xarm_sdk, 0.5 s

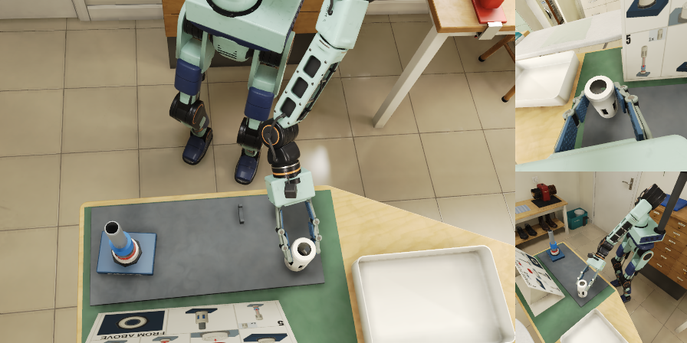R 557 381 102, 65 51 -57, 62 -79 0, 55. Camera 894 275 1216, -39 -5 -92, -34 93 10
arm.set_servo_cartesian([556.9, 381.0, 102.1, -179.6, -55.3, 37.8])
arm.set_gripper_position(340)

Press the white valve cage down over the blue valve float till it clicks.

arm.set_servo_cartesian([557.4, 380.0, 113.1, -179.6, -55.3, 37.6])
arm.set_gripper_position(279)
